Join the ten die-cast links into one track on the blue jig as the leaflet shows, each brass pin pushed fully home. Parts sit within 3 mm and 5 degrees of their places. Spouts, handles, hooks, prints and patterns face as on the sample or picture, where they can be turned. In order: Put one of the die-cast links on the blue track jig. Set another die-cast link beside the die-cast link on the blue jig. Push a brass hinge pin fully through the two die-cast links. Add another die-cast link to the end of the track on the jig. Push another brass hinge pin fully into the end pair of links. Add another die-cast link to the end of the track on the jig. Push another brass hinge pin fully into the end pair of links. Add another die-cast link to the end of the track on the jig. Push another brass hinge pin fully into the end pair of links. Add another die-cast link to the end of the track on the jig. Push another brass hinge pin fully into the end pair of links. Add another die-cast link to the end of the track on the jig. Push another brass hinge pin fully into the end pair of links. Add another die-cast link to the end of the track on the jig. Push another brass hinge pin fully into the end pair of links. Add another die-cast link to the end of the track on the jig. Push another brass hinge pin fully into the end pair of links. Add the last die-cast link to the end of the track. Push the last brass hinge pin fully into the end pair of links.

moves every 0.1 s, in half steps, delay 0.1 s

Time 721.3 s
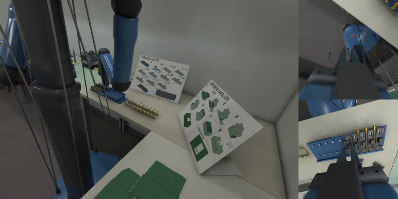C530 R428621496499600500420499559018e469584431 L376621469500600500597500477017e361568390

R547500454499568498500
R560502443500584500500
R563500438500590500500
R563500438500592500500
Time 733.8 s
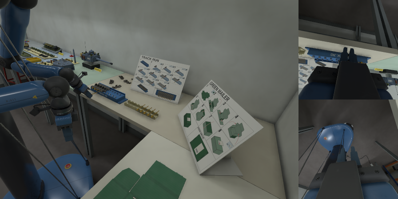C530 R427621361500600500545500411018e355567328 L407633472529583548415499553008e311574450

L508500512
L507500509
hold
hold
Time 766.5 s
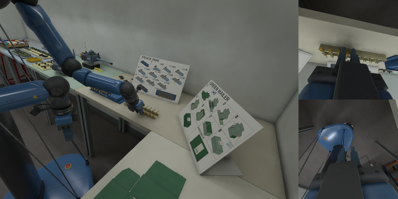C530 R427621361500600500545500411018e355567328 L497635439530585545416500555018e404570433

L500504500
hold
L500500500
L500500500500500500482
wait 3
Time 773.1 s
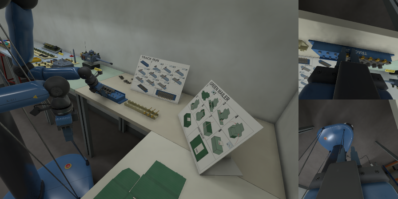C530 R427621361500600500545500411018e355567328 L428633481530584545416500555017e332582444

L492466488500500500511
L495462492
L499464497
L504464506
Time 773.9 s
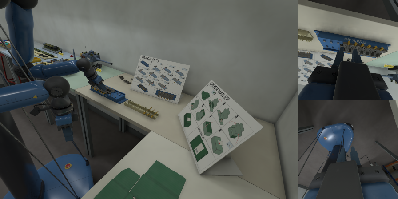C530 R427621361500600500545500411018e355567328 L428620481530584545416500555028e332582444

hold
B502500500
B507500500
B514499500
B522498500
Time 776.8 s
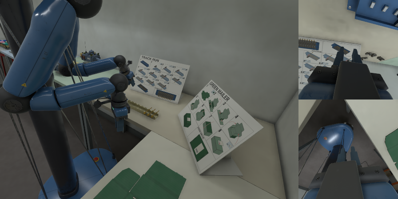C530 R475621381500600500545500411018e403567347 L475615503529585545414503551028e381582463

L458440566475456486500
L459452574475450486500
L462466578474448488500
L465482581474448490500
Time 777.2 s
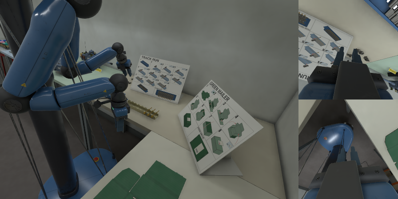C530 R475621381500600500545500411018e403567347 L466603516525589537404518520028e389584458

L471496583476446491500
L481502585478446492500
L487502585479446494500
L494502585478446496500
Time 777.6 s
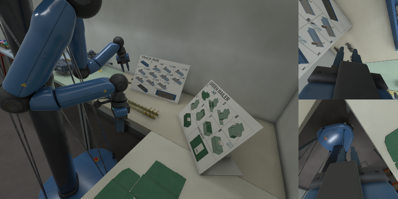C530 R475621381500600500545500411018e403567348 L460601534519594528406526477028e403585466

L503506584478446496500
L511518583480444497500
L518530582482444497500
L525542580483444500500
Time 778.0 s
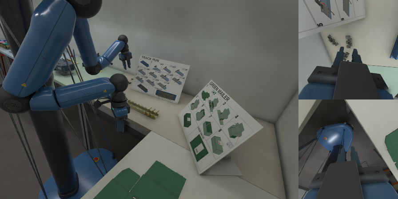C530 R475621381500600500545500411018e403567348 L460603553512598518426521436028e414583484

L531548578485444501500
L538550574484446503500
L542550571486446503500
L544550566488446504500
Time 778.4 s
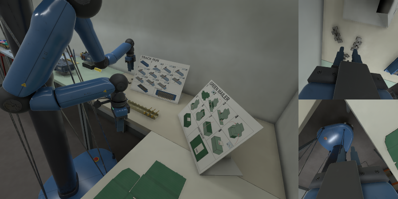C530 R475621381500600500545500411018e403567348 L467613571506600508460510409028e424576500

L545550557490452505500
L536548541492466504500
L523544524497478503500
L512534509
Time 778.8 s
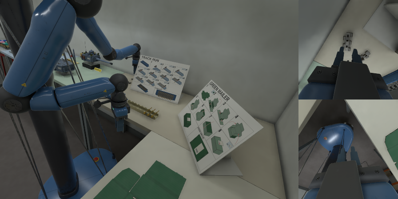C530 R475621381500600500545500411018e403567348 L476624583500600500494500400028e433565515

L504520501
L501508498
L500502500501500498500
hold
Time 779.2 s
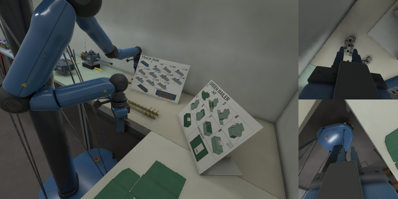C530 R475621381500600500545500411018e403567347 L477629585500600500498500400028e435563517

hold
L499510497
L498520495
L498526495499498502500
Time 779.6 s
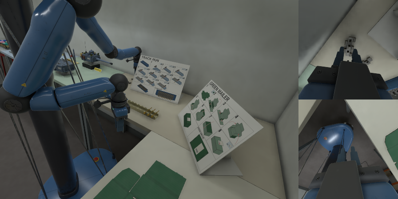C530 R475621381500600500545500411018e403567347 L477630584500600500499500400028e435563517

L497526497
L498520499
L500514500
hold
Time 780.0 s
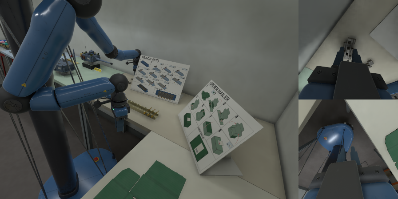C530 R475621381500600500545500411018e403567347 L476636584499600499499499400028e435563517

hold
L500498500503500499472
hold
L500500500500500500500
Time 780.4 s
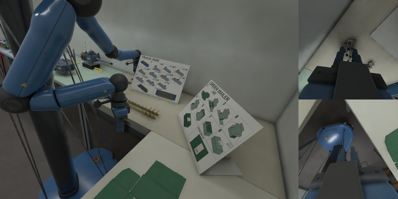C530 R475621381500600500545500411018e403567347 L476636584500600500499500400028e435563517

hold
hold
hold
hold
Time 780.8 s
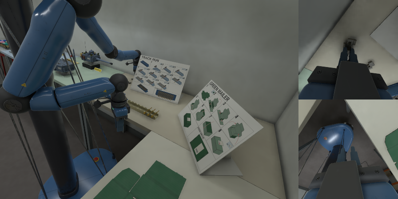C530 R475621381500600500545500411018e403567347 L476637584500600500499500400007e435563517

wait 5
L498498499
hold
hold
hold
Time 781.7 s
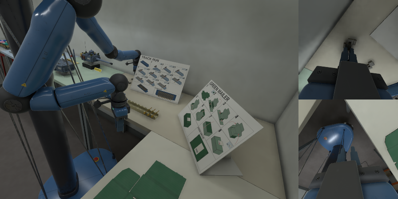C530 R475621381500600500545500411018e403567347 L476636584500600500499500400007e435563517

L500484500
L500466500
L499448497
L492438493
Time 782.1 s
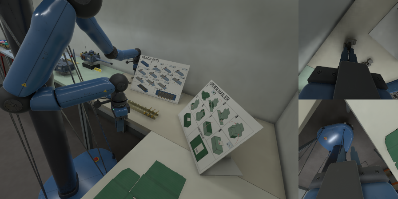C530 R475621381500600500545500411018e403567347 L476632584500600500499500400007e434564516

L475442482
L456456470
L440478454500510500500
L431494440499522502500
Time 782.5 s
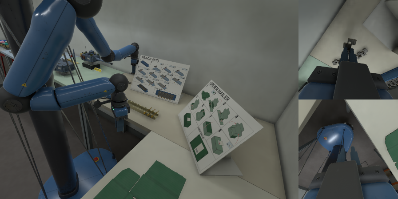C530 R475621381500600500545500411018e403567347 L469620579500600501498501400007e430569511

L431500429497538501500
L437500423497554501500
L451500415500562500500
L462502407500566500500
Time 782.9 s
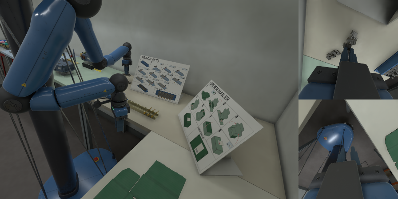C530 R475621381500600500545500411018e403567347 L455620563500600500466500406007e419578497

L476502404499566502500
L488500401499566502500
L496500402498566499500
L501500402498566499500
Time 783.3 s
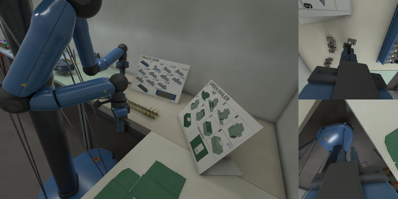C530 R475621381500600500545500411018e403567347 L451620541500600501425500434007e411584479

L505500401500564500500
L503500401500564500500
L501500402497566501500
L496500402497566501500
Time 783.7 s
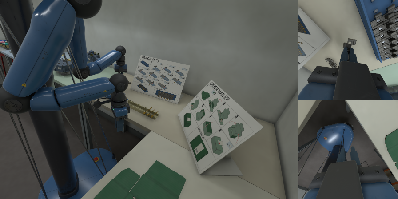C530 R475621381500600500545500411018e403567347 L451620519500600501402500479007e401585464

L490500402498564499500
L483500402498564499500
L477500408498562499500
L473502417498556499500
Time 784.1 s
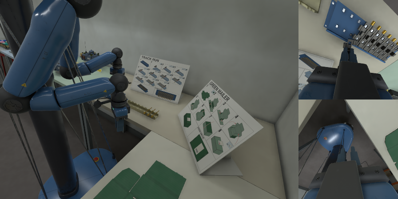C530 R475621381500600500545500411018e403567347 L448620498500600500404500529007e387583455

L480506439500542500500
L486510463500526500500
L494514483498512499500
L500516496498504499500
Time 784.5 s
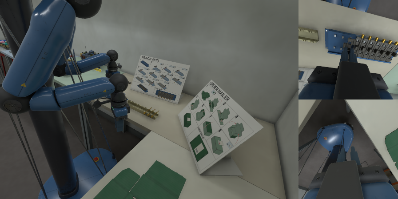C530 R475621381500600500545500411018e403567347 L444621486500600500416500554007e374579453

L500512500
L500504500
hold
hold
L497502501502500501500
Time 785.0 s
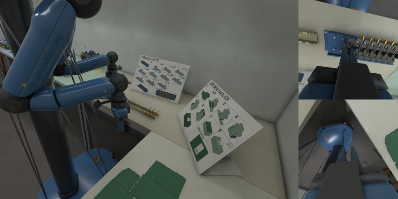C530 R475621381500600500545500411018e403567347 L444623486500600500416500555007e373579452

L497506503503500499500
L497508501
L498508499
L500510500
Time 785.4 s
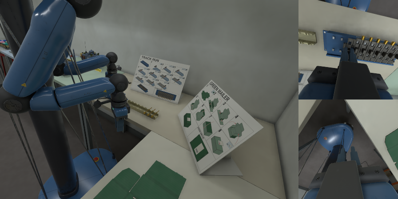C530 R475621381500600500545500411018e403567347 L444625486501600501416500555007e372578452

L500512500
L500510500
L499510502
hold
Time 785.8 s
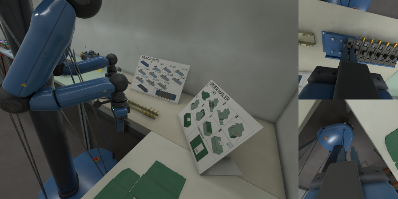C530 R475621381500600500545500411018e403567347 L444627486500600501416500555007e372578452

hold
hold
L502500501502500501511
hold
L500500500500500500500
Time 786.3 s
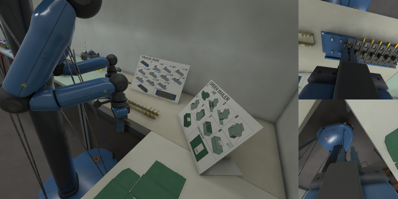C530 R475621381500600500545500411018e403567347 L444628486500600501416500555007e372578452

hold
hold
L500500500
hold
hold
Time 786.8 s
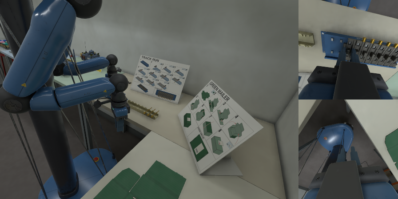C530 R475621381500600500545500411018e403567347 L444628486500600501416500555018e372578452

L500488500
L500476500
L500472500
L500476500
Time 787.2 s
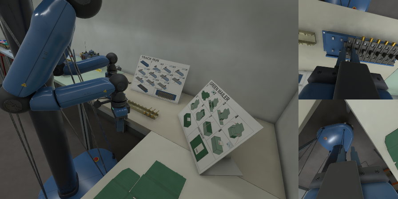C530 R475621381500600500545500411018e403567347 L444625486500600501416500555018e372578452

L500484500
hold
hold
hold
B496500496
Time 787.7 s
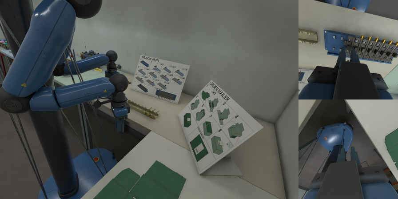C530 R475621381500600500545500411018e403567347 L444622486500600501416500555018e372578452

B485501484
B471502467
B458503452
B448504442
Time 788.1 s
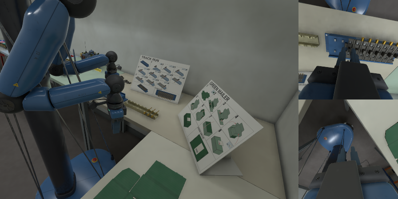C530 R469621376499600499540500408018e394567345 L443623483500600501419499559018e369579452

B443504437
B444505436
B450505441
B458504450
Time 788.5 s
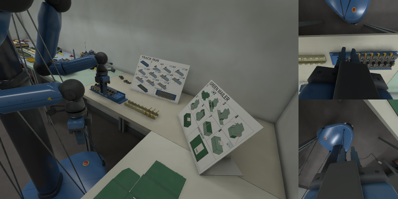C530 R437621356500600500522500403018e359567341 L431622466501600501432500573018e355578450

B470502464
B485501481
hold
hold
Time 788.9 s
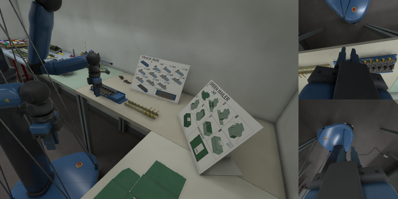C530 R417620349501600500511500401018e338567342 L424622458501600501441500581018e346578451

hold
hold
hold
L494498500
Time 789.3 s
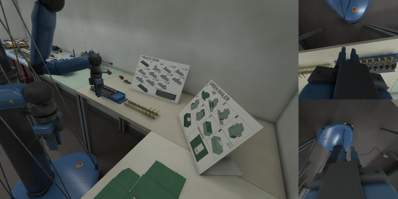C530 R420621349500600500511500401018e340567342 L427622458500600501441499580018e347579451

hold
hold
hold
hold
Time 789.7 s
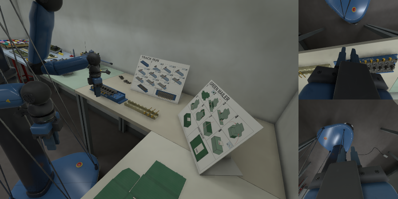C530 R418621349500600500511500401018e339567342 L425622458501600501441500580018e347579451

L516500494502498498500
L538502488506494496500
L568504480512490492500
L592504472516488488500
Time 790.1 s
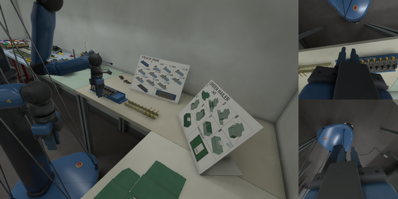C530 R419621349500600500511500401018e339567342 L430622457502600503439499579018e350580453

L606504469516488486500
L608504467516486486500
L608504467516486486500
L606504469516486484500
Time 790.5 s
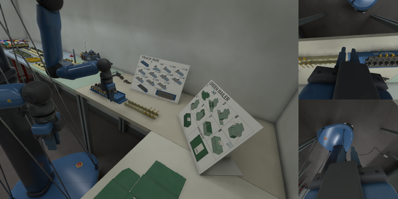C530 R419621349500600500511500401018e339567342 L452624451510598516431495572018e369584456

L606504469516486484500
L606504469516488484500
L608502467514488482500
L606502467514488482500
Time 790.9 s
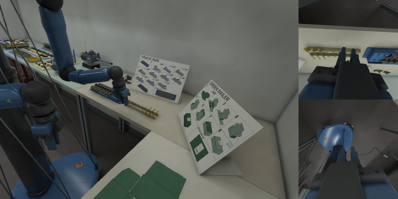C530 R419621349500600500511500401018e339567342 L476625443519593530423495564018e390585451

L600506471514488482500
L590508472512490484500
L562514480508494488500
L534518490504496492500
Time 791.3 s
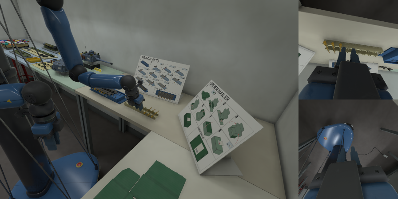C530 R419621349500600500511500401018e339567342 L498626436527587542417498556018e409580442

L512514498
L502504502
hold
hold
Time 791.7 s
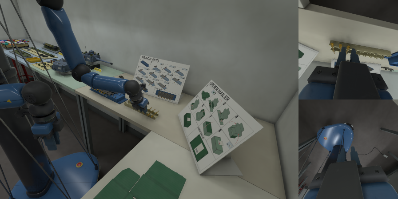C530 R419621349500600500511500401018e339567342 L503629435529585544416500555018e412578440

L500508500
L500518500
L500522502500502500500
L498524502
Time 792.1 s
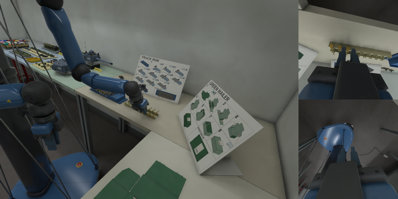C530 R419621349500600500511500401018e339567342 L503631435529585544416500555018e412578440

L498522500
L500516500
L502510500
L500506500
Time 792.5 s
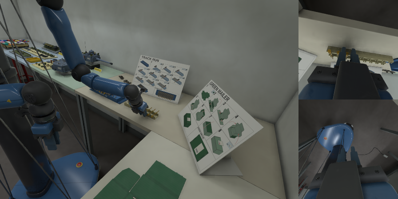C530 R419621349500600500511500401018e339567342 L503635435529585544417500556018e412578440

hold
hold
L500498500500500500482
hold
L500500500
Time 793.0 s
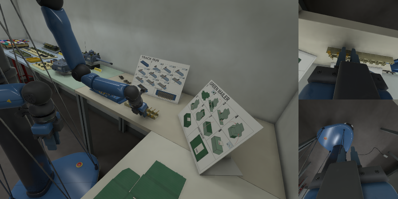C530 R419621349500600500511500401018e339567342 L503636435529585544417500556018e412578440

hold
hold
hold
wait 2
L498482500
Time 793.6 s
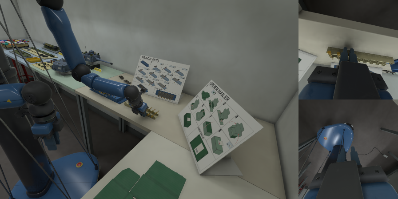C530 R419621349500600500511500401018e339567342 L503636435530585544417500556008e412578440

L498464500
L492452502
L480448506
L450464514
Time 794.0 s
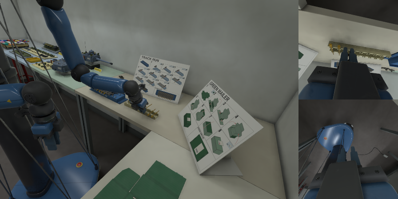C530 R419621349500600500511500401018e339567342 L501628435530585544417500556008e411579441

L422486520
L404498524
L396500527
L394500529
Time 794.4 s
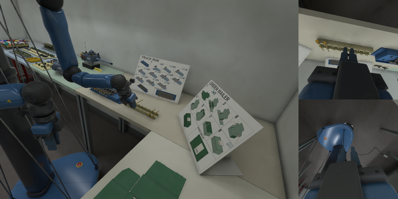C530 R419621349500600500511500401018e339567342 L484625440530585544417500556008e397583446

L394500527
L394502525
L394502525
L394500527
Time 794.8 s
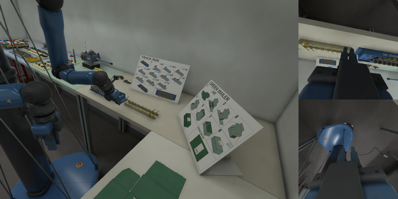C530 R419621349500600500511500401018e339567342 L460625446530585544417500556008e375585457

L394500527
L396502527
L398504527
L408512532500498502500
